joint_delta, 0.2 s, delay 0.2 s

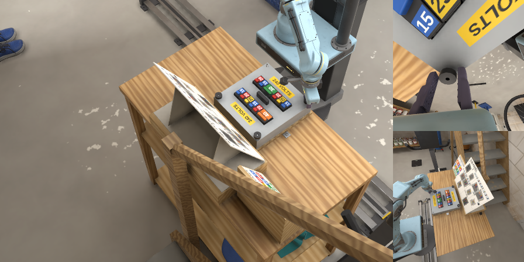R joints -23 29 41 107 -41 62 -92, 345 376 85, 1 0 -100, -50 -87 -1, 36. Torso joints 452. Base. Camera 1253 1090 1613, -27 -47 -84, -81 59 -6

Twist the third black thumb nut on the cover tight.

R575547608484404546066500 B500500500
